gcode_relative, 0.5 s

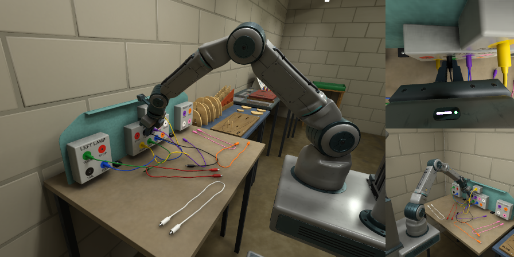R 733 49 124, 48 -24 -84, -5 -97 25, 11. Base. Camera 173 723 492, 42 -83 -37, -88 -46 4

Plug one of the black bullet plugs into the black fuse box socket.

G91 G1 X4.4 Y-0.5 Z-0.2 A-0.2 B-0.2 C-0.2 S0.4
